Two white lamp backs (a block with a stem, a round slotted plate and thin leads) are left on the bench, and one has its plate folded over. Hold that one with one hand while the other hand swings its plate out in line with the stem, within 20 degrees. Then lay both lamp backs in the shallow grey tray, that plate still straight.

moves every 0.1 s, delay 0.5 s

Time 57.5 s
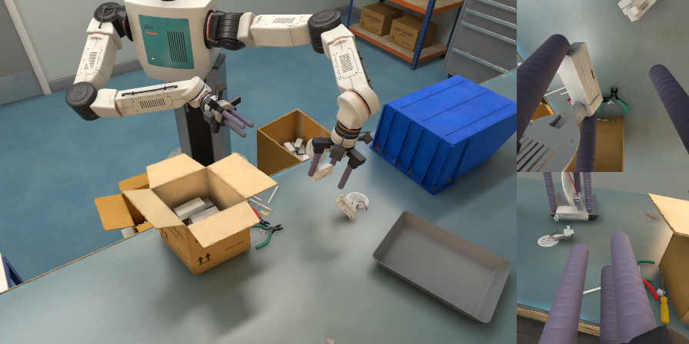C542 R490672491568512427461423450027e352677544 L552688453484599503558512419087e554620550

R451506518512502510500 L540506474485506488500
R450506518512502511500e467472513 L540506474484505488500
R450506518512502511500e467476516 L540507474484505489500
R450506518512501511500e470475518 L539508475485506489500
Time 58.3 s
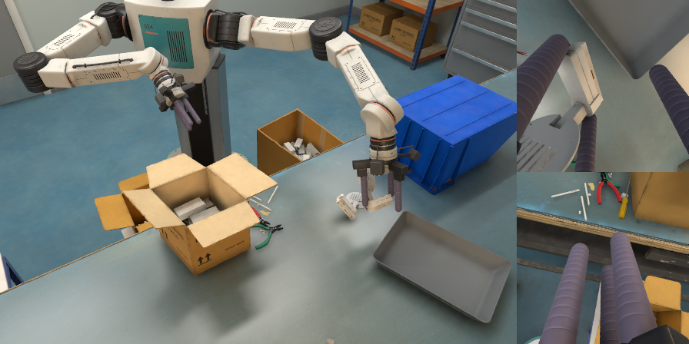C542 R447679506553555436481434427027e317651548 L589694430515591462537459417087e556626550

R492500503502501502500 L523513485489504492500e488515486
L519512489491503493500e489519483
L514513492494502496500e485523484
L509514496497501498500
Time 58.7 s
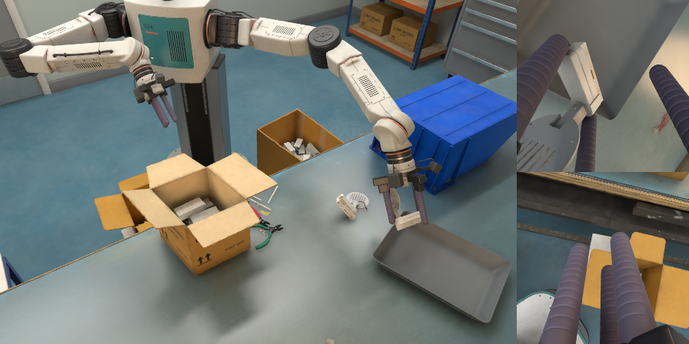C542 R428681511543571445489443418027e304643557 L605699420525578443522438425087e555632548

L504512499
L501509501499500499500
L500504502
hold
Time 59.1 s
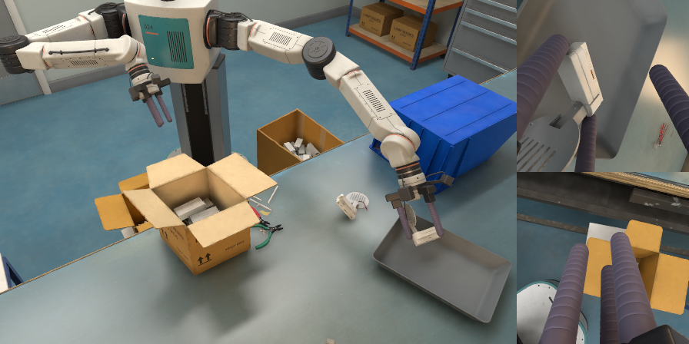C542 R425681512541574446490445417027e301640559 L616706413529567431510427433087e551639542

hold
hold
hold
hold
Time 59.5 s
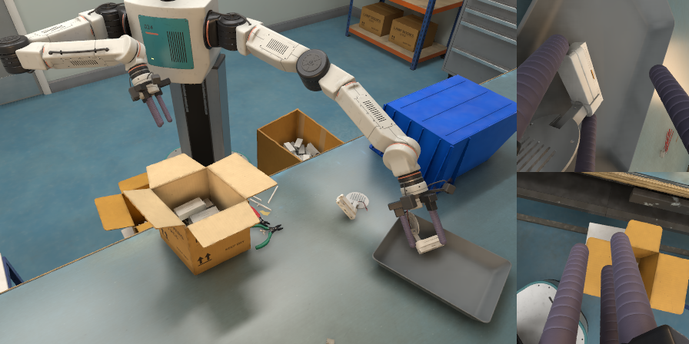C542 R425681512541574446490445417027e301640559 L618712412530565430509425434087e547646537

L497497504
L496497504
hold
hold
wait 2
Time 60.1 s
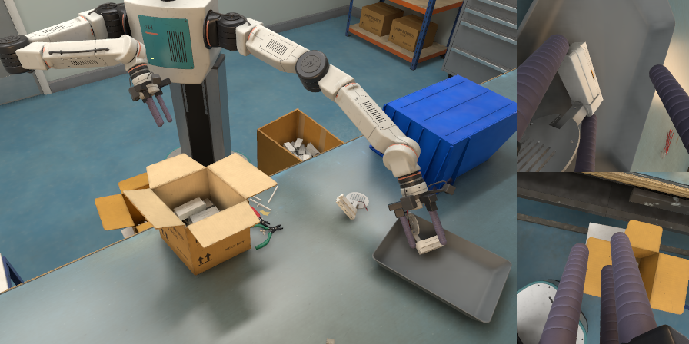C542 R425681512541574446490445417027e301640559 L618712412530565430509425434087e546647537

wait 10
L498497503500500500516
hold
hold
hold
hold
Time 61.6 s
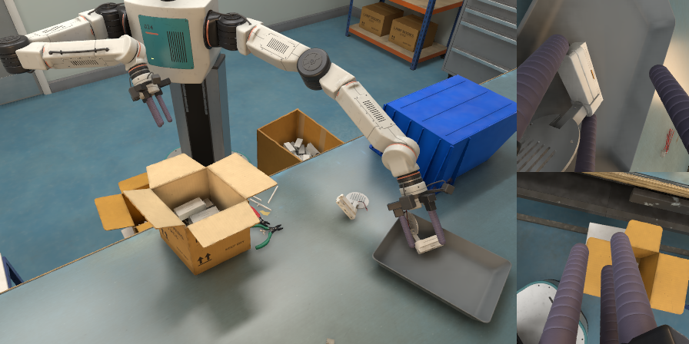C542 R425681512541574446490445417027e301640559 L618712412530565430509425434087e547646538

hold
L496491507
L494486512
L493483516e520483522
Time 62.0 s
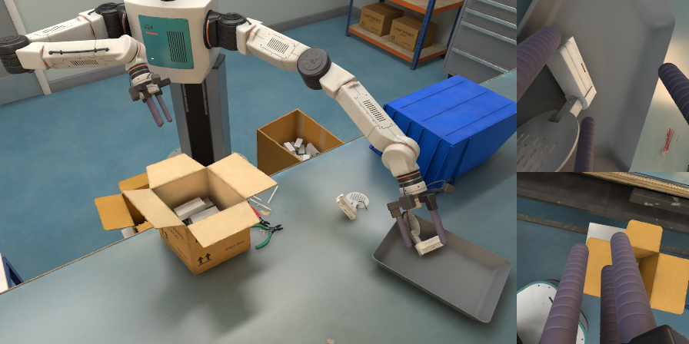C542 R425681512541574446490445417027e301640559 L618712412530565430509425434103e547646538

L491485516e518488521
L490486515501500499500e516493520
L488487515502499498500
L489487515503499498500
L490487515503500498500
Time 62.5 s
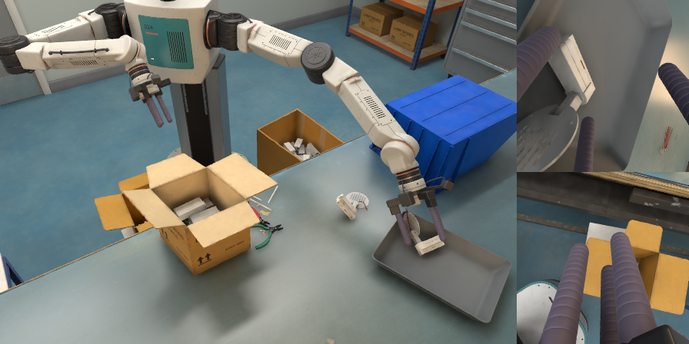C542 R425681512541574446490446417027e301640558 L617709414530565430509425434103e551641542

L488487517503500498460
L483487520504499497460
L480487521505499497460
L477487523506499496460
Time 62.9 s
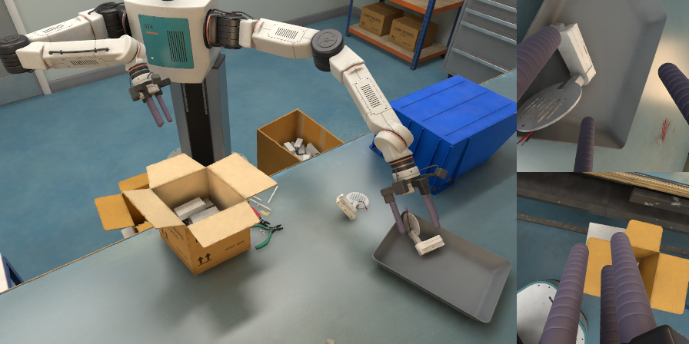C542 R425681512541574446490446417027e301640559 L613704420531565431508426433103e559636554

L471488527507499495482
L465489530508499495500
L461491530508499494500
L459495529508499494500
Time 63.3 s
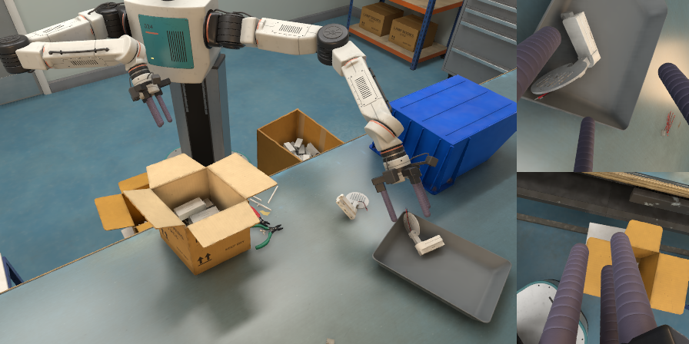C542 R425681512541574446490445417027e301640559 L607698427534568435507429430100e564637563

L458499528509499494500
L458503527509498494500
L457506525509498494500
L457510524509499495500
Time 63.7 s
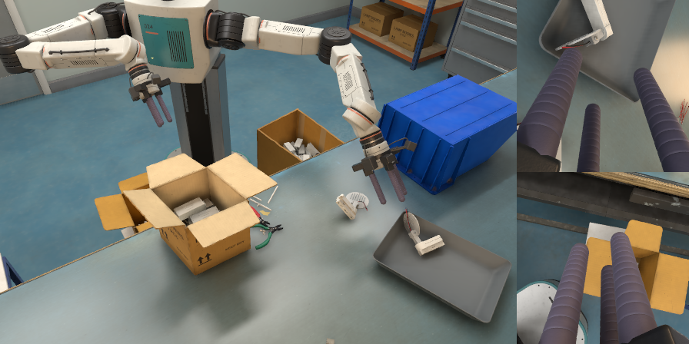C542 R425681512541574446490445417027e301640559 L594693437540571442503436423058e568643573

L458515522509499495500
L463520518509499495500
L476523510507499495500
L489522505505499496500
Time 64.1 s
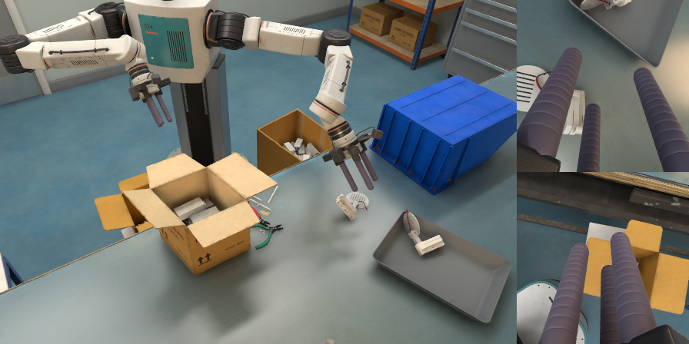C542 R425681512541574446490445417027e301640558 L576693449547573451500445417058e568645576

L496512502
R500499502
L500498502501500501500
hold
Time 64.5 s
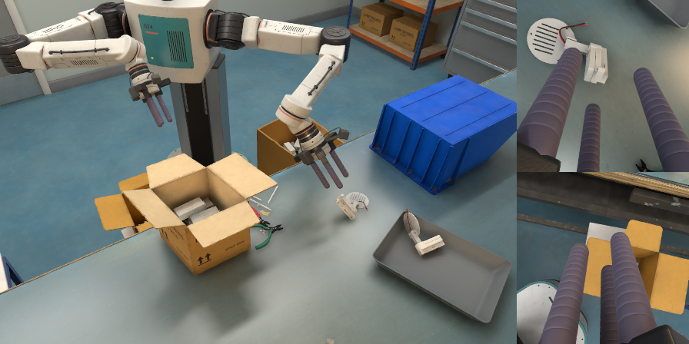C542 R425681512541574446490445417027e302640558 L558699457554575461497456410058e566640570

hold
L499499500
hold
L504505498
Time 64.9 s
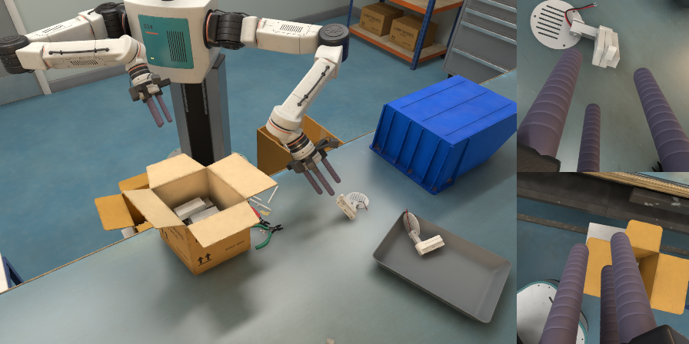C542 R425681512541574446490445417027e302640558 L555705458557574465497460409058e565637565

L510514493500500499500
L512518491500501499500
L512516492
L510512494
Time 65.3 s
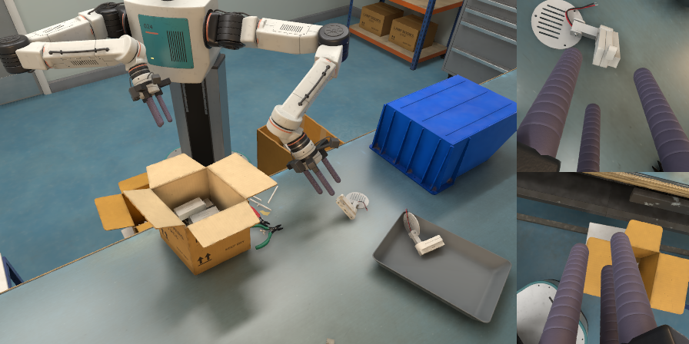C542 R425681512541574446490445417027e302640558 L555705458557575466497460408058e564637565

L507508496
L504504498
hold
hold
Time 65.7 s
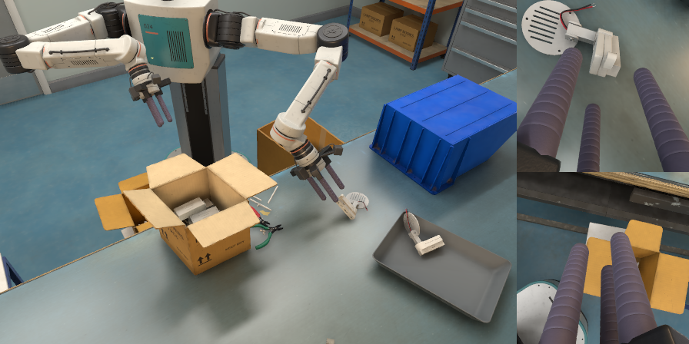C542 R425681512541574446490445417027e302640558 L559711455557575466497461408058e563636562

L499498502500500500460
L499498501500500500460
L500498501500500500460
L500499501500500499460
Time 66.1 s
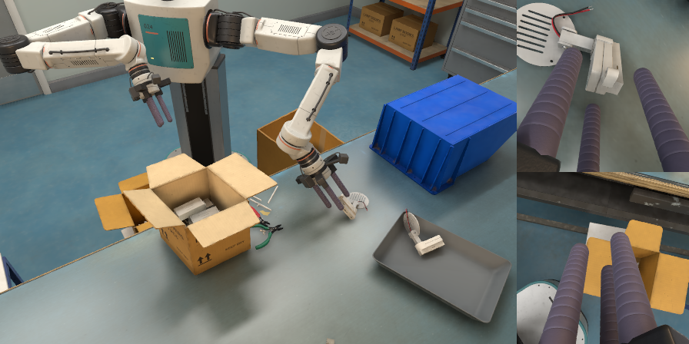C542 R425681512541574446490445417027e302640558 L562716452557575466496461408058e563636560

L500499502500500499490
L499499502500500500490
L499498501500500501490
L499492501
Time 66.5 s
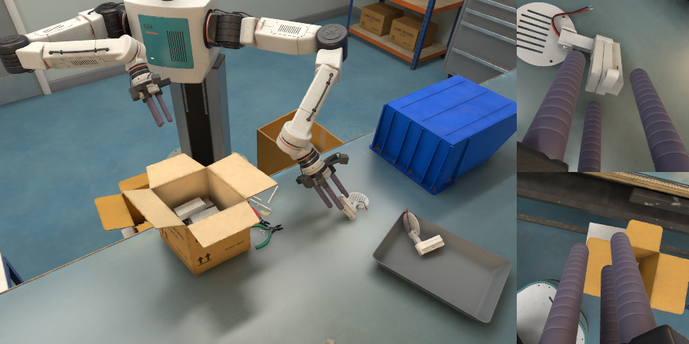C542 R425681512541574446490445417027e302640558 L562716452557575466496461408039e562636560

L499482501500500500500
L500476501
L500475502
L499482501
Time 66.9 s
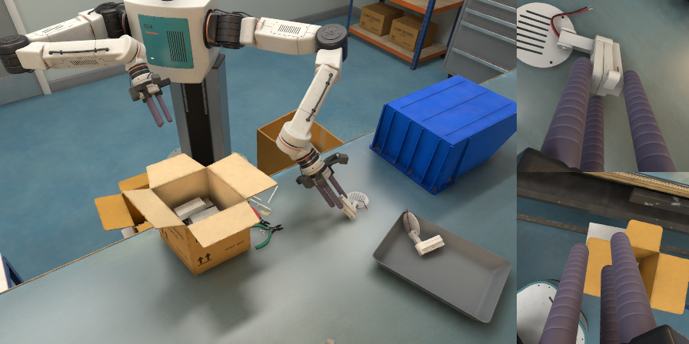C542 R425681512541574446490445417027e302640558 L562716452557574466496461408035e562636560

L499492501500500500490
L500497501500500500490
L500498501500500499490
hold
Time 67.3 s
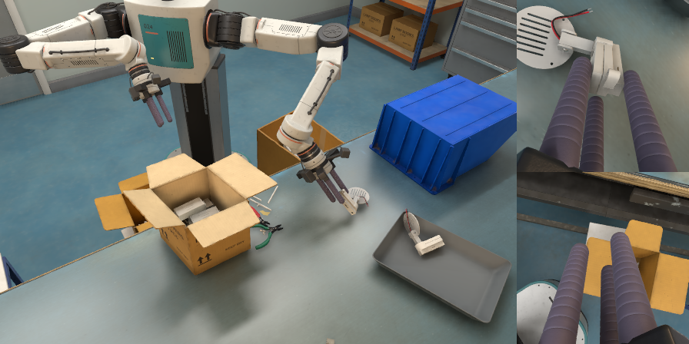C542 R425681512541574446490445417027e302640558 L563709452557575466496461408037e563636562

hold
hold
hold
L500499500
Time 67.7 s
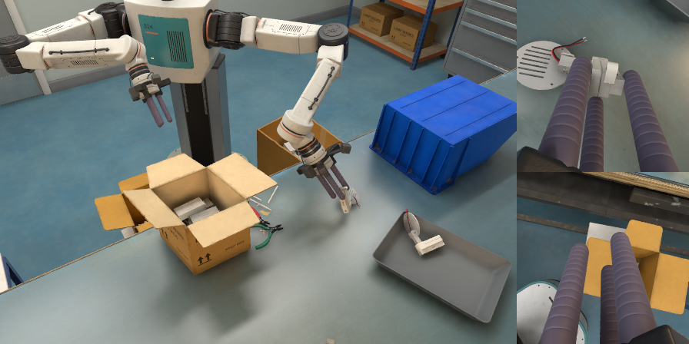C542 R425681512541574446490445417027e302640558 L563706452557575466496461408037e564636563

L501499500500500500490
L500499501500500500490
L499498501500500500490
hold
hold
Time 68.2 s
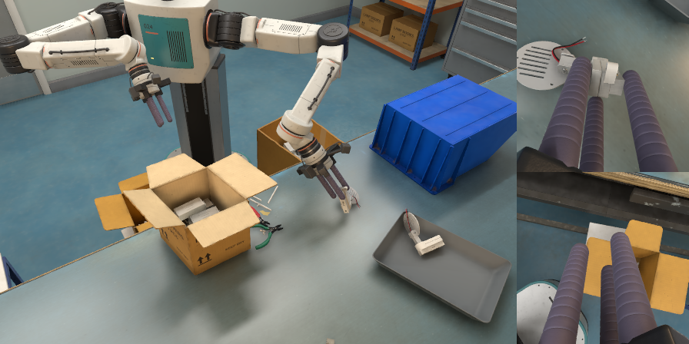C542 R425681512541574446490445417027e302640558 L563706452557574466496461408036e564636563

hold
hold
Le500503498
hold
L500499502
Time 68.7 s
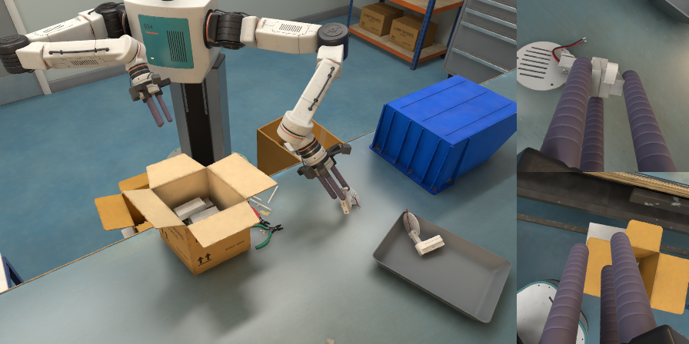C542 R425681512541574446490445417027e302640558 L563706452557575466496461408035e563636562

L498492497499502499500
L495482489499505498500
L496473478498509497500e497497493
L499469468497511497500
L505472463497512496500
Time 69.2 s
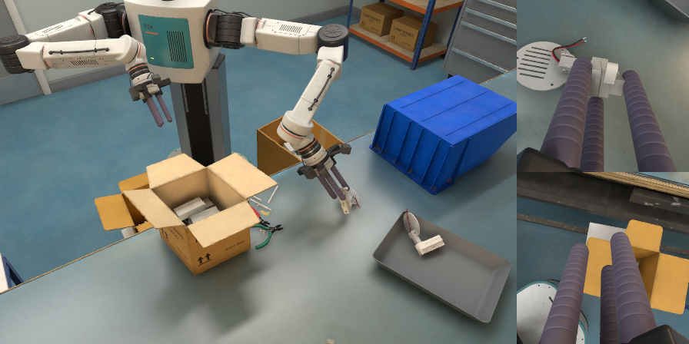C542 R425681512541574446490445417027e302640558 L563706452557575466496461408035e564637563

L510474460497513496500
L515479459497514496500
L519483460497514496500
L521487460496513496500
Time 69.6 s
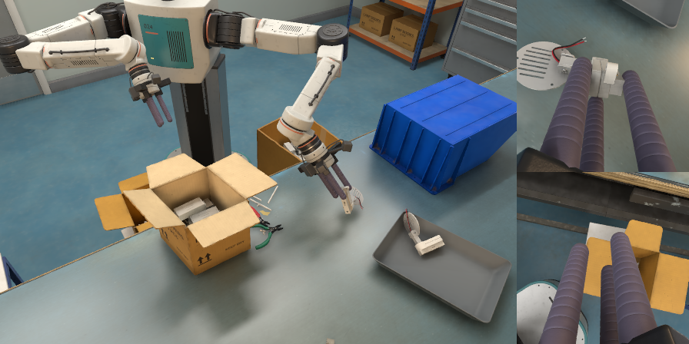C542 R425681512541574446490445417027e302640558 L562698444556572459485460410035e563636561

L523491460496513496500
L525495462497513495500
L528499463497513495500
L526503468496512496500
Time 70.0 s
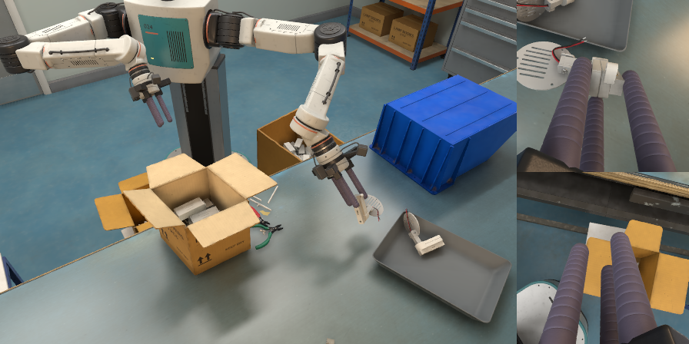C542 R425681512541574446490445417027e302640558 L568688426550568446466459416035e560633556

L523507476497511497500
L521509481498509497500
L519508485498508497500
L515509490498507498500
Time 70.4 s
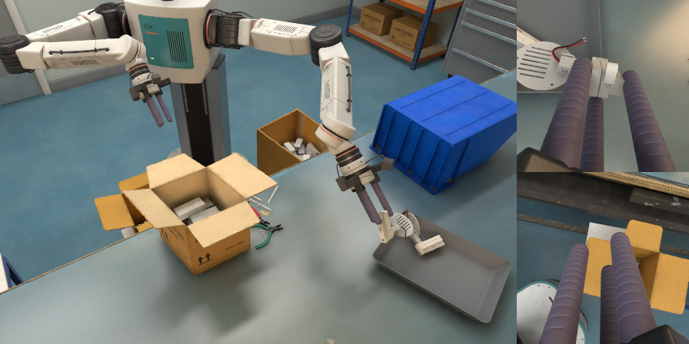C542 R425681512541574446490445417027e302640558 L579686408543563435448459426035e556631549

L513511494498506498500
L512511495498505498500
L511510495498505498500
L510511498498505498500
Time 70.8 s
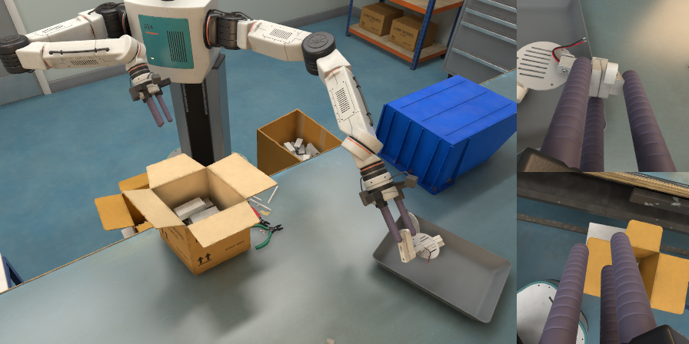C542 R425681512541574446490445417027e302640558 L589690397535559427435459436035e550634541

L508512500499505498500
L508512502499504498500
L506512503499503498500
L505512504
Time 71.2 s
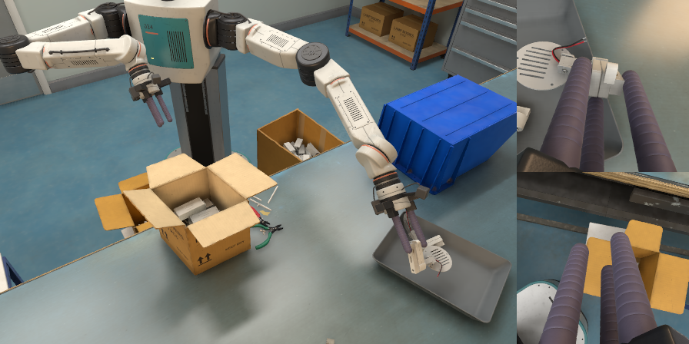C542 R425681512541574446490445417027e302640558 L596695393529556423428459443035e545640535

R499499501 L503511506
L501508507
L500502506
hold
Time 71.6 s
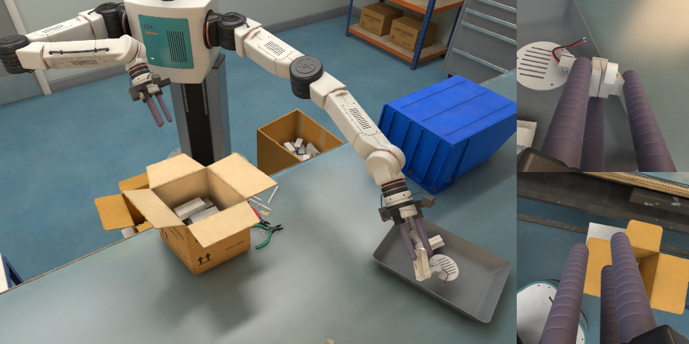C542 R425681512541574446490445417027e302640558 L600702393525554420424460449035e539649530

hold
hold
hold
L498500508501500500500
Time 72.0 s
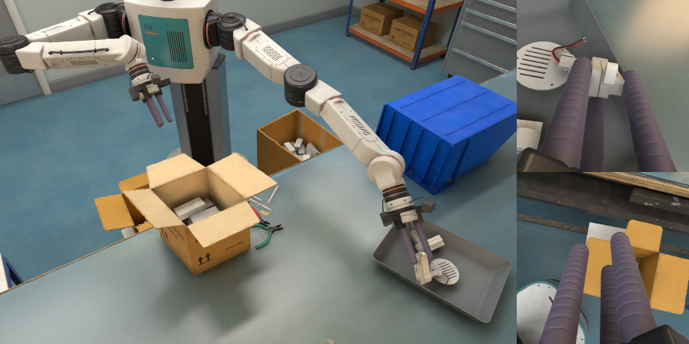C542 R425681512541574446490445417027e301640558 L602707394525554420423461450035e535654527

L498504514502500501500
L498506516
L497506512501501501500
L497503506
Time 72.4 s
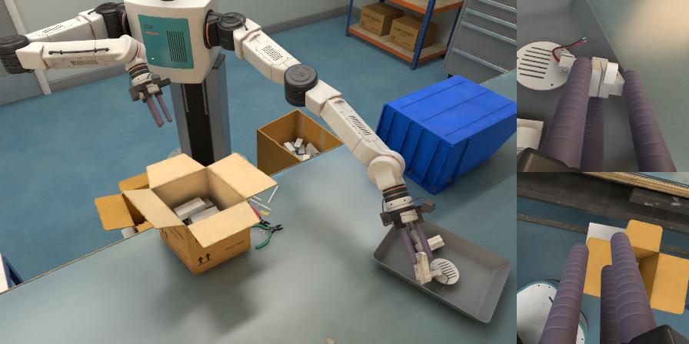C542 R425681512541574446490445417027e301640559 L602707394525554420423461450035e535655528

L498500503501500500500
hold
hold
hold
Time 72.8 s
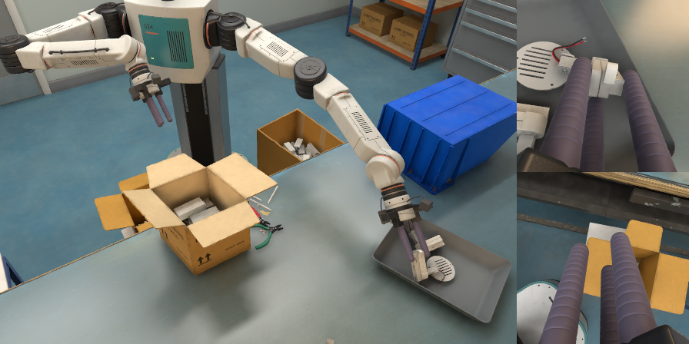C542 R425681512541574446490445417027e301640558 L602710398524556421423461449035e543652534

hold
L498497503
L497497504
hold
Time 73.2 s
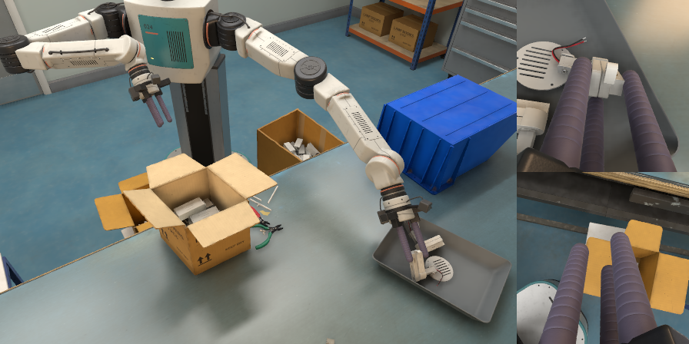C542 R425681512541574446490445417027e301640559 L602711398524557421423462449035e543652535

hold
hold
L498497502500500500516
hold
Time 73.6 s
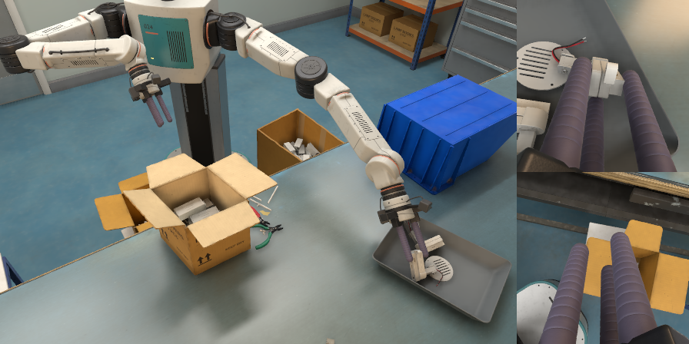C542 R425681512541574446490445417027e301640559 L602711399524557421423461449035e544652535

hold
hold
L498496503
L497491509
L496486515
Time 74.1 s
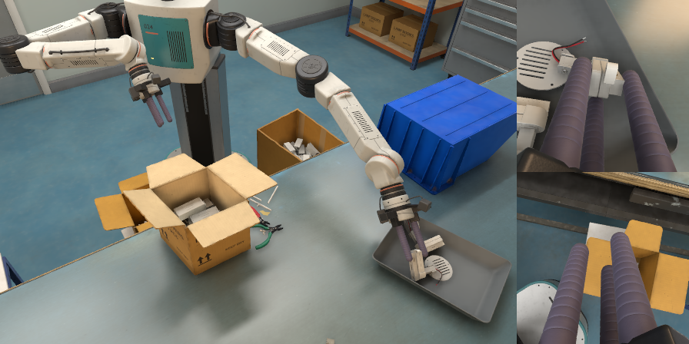C542 R425681512541574446490445417027e301640559 L602711399524557421423461449035e544651536

L495482520
L493478522
L492475523
L491470524
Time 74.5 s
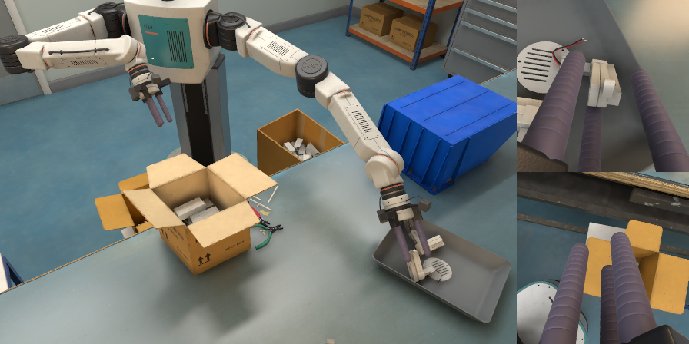C542 R425681512541574446490445417027e301640559 L601711399524557421423461449051e545651536

L492464524
L493461521
L495465516
L496475510
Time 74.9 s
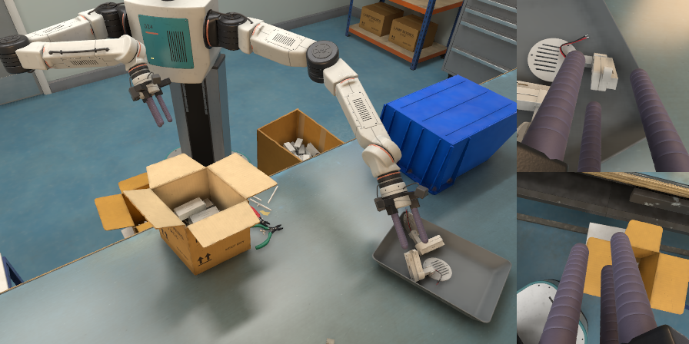C542 R425681512541574446490445417027e301640559 L600704406524557421423462449051e555643547

L498488505
L499496502
L499498501
hold
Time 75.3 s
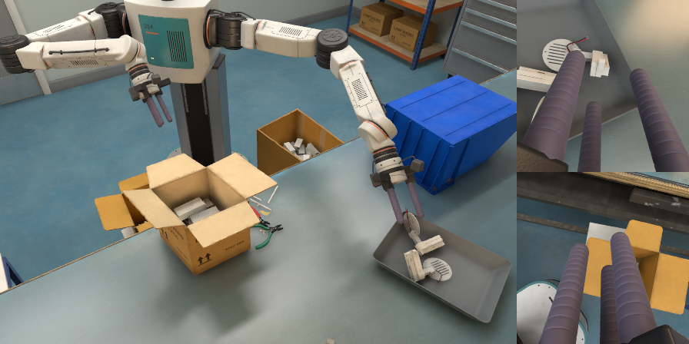C542 R425681512541574446490445417027e301640559 L596689415524557421423461449051e563639562

hold
hold
L499498500
hold
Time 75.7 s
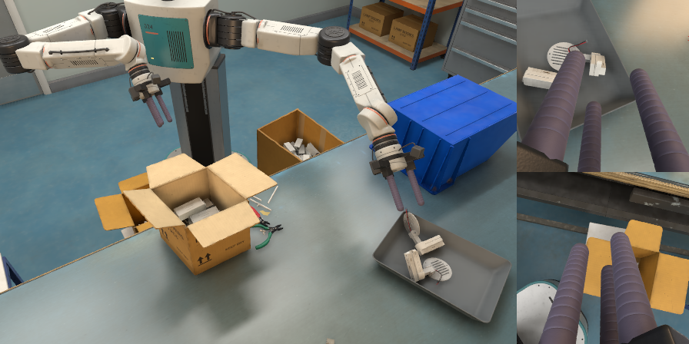C542 R425681512541574446490445417027e301640559 L596683418524557421423462449051e565639565

hold
hold
hold
hold
hold
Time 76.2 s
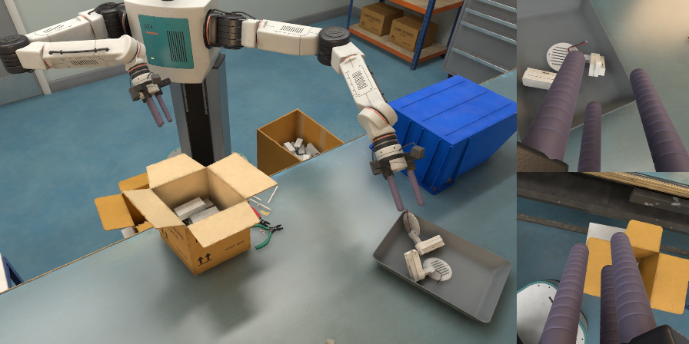C542 R425681512541574446490445417027e301640559 L596683417524557421423461449051e565639565

hold
hold
hold
hold
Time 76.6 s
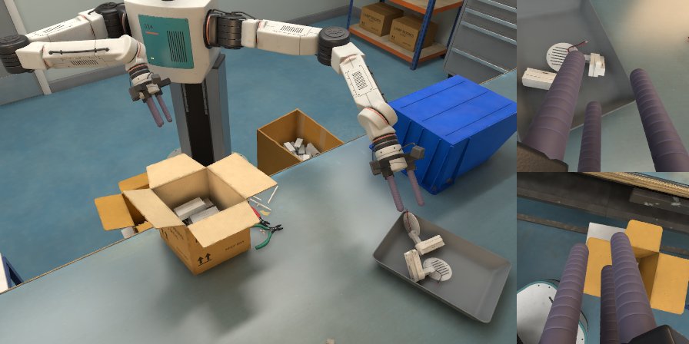C542 R425681512541574446490445417027e301640559 L596683417524557421423461449051e565639565

hold
hold
hold
hold
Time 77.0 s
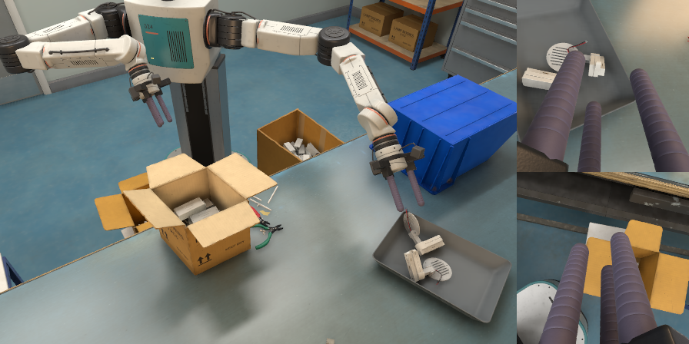C542 R425681512541574446490445417027e301640559 L596683417524557421423461449051e565639565

done
